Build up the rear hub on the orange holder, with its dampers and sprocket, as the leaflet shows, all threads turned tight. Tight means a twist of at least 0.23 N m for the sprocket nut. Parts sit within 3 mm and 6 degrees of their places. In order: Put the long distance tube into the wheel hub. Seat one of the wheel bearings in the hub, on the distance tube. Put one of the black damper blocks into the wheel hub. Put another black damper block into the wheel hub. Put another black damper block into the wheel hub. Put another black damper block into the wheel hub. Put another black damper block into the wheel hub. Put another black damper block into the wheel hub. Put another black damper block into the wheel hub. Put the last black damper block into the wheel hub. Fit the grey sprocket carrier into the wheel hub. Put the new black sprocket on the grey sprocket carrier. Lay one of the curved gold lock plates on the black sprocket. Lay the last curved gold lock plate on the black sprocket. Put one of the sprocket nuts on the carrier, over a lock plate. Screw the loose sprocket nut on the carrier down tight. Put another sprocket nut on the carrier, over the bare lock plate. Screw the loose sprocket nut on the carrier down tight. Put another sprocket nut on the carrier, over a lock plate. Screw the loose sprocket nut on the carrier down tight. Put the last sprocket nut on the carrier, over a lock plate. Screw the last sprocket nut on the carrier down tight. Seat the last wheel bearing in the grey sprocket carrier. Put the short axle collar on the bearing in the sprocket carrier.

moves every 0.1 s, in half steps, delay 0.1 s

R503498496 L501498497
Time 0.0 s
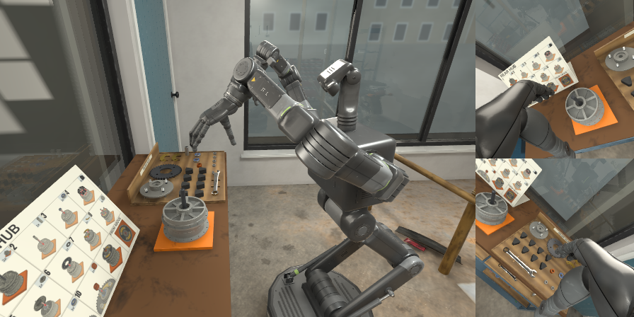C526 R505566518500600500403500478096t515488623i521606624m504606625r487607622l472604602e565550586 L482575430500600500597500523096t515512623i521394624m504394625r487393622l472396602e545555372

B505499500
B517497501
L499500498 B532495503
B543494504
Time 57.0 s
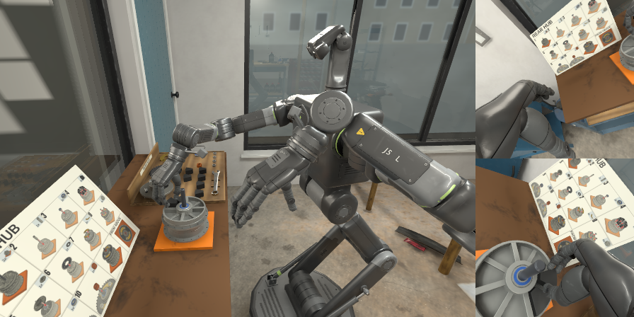C526 R443626431501600501432501426024t515526624i524563626m506565625r490543556l478542551e483595521 L514581356500600500597500524096t515512623i521394624m504394625r487393622l472396602e599570329

hold
Rt501508498i499496499m500497499
Rt499500500i500499500m500499500
Rt500499500i500501500m500501500
Rt500499500i500502500m500502500
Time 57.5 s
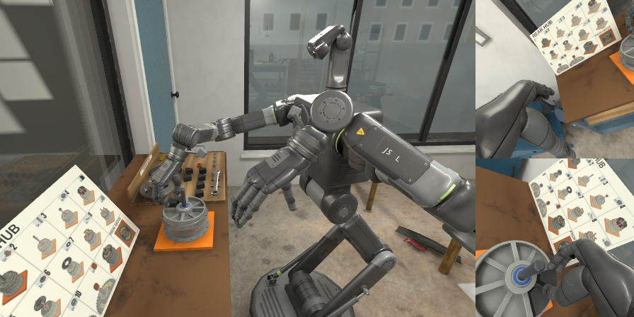C526 R443626431501600501432501426026t515524625i524564626m506566625r490543556l478542551e483595521 L514581356500600500597500524096t515512623i521394624m504394625r487393622l472396602e599570329

Rt501499500i500502500m500503500
Rt500498500i500503500m500503500
Rt500496500i499508499m500505500r500500503l500499503
Rt500497500i499507499m500503500r500499504
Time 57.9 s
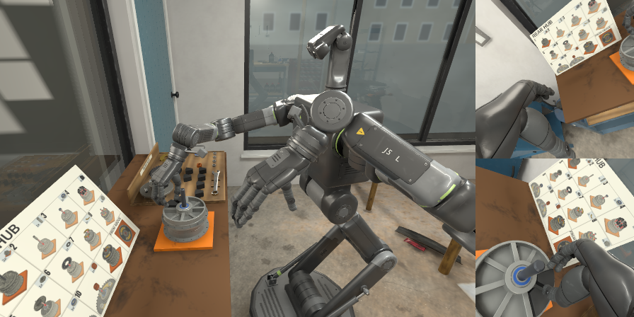C526 R443626431501600501433501426032t515522624i524568626m506570625r490542557l478541551e483595521 L514581356500600500597500524096t515512623i521394624m504394625r487393622l472396602e599570329

Ri500503500r500497504l501498506
Rt500498500r500498505l500499504
Ri500499500r500499505l500500503
Rr500501503l500500502
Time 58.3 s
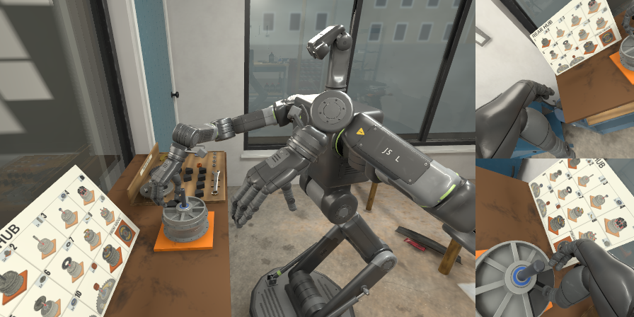C526 R443626431501600501432501426035t515521624i524571626m506571625r490540563l478540557e483595521 L514581356500600500597500524096t515512623i521394624m504394625r487393622l472396602e598570329

Rr500500502
Rt500498500r500500502l501500501
Rl501500501
R502496504t499494500i500504500m500503500
R502484504t499491500i500505500m500505500
R502466504t500490500
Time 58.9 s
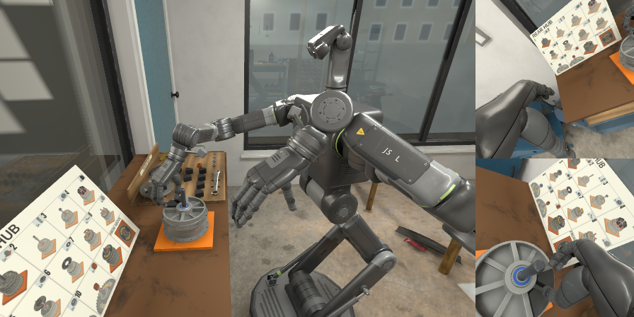C526 R443626431501600501433501426039t515519624i524573625m506573625r490540566l479540559e483595521 L514581356500600500597500524096t515512623i521394624m504394625r487393622l472396602e598570329

R504432507t500498500
R508410516t500503500
R522414545500498500500
R535440579500494500500t500503500e501478573
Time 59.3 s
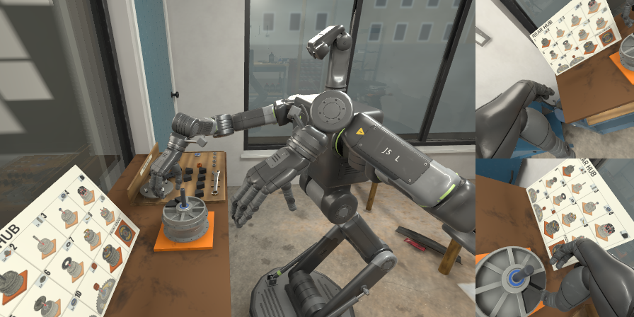C526 R443612433501600501433501426046t515515624i524576625m506576625r490540566l479540559e481588523 L514581356500600501597500524096t515512623i521394624m504394625r487393622l472396602e598570329

R537476609500488500500
R529506624500484500500
R509530630500482500500
R492540627499480498500
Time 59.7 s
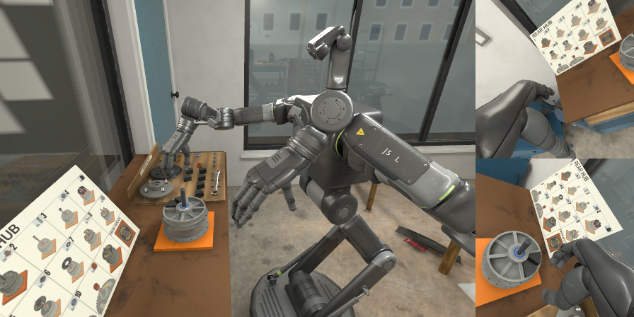C526 R450608453500600501439500421044t515517624i524576625m506576625r490540566l479540559e486590545 L514581356500600501597500524096t515512623i521394624m504394625r487393622l472396602e598570329

R482546625499480498500
R481546622500480500500
R480548624500480500500
R480546624500480500500
